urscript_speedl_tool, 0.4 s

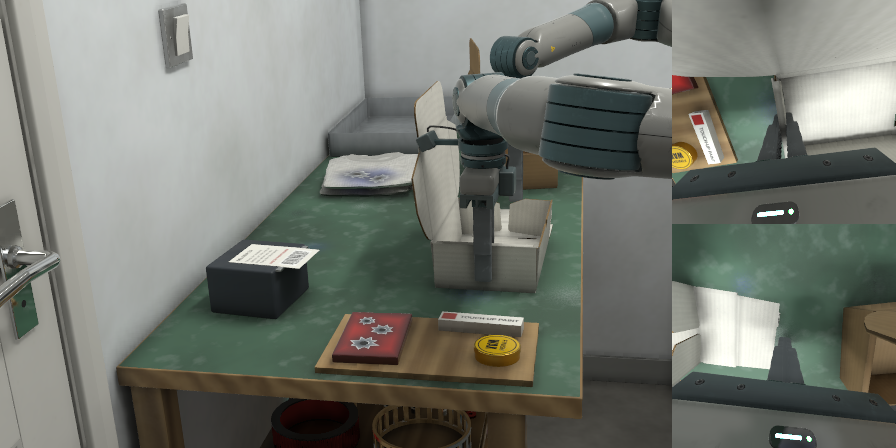R 304 516 1614, 0 100 -2, 30 2 95, 0. L 186 511 1238, -1 100 0, 30 0 95, 9. Base. Camera 543, -2 32 95, 100 7 0

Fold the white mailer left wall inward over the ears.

speedl(in_tool([-0.002, 0.000, 0.002, -0.01, -0.01, 0.00]), a=5) # right
rq_move(255) # right
speedl(in_tool([0.001, 0.000, 0.001, 0.00, 0.00, 0.00]), a=5) # left
rq_move(255) # left
set_base([0.000, 0.000, 0.000])
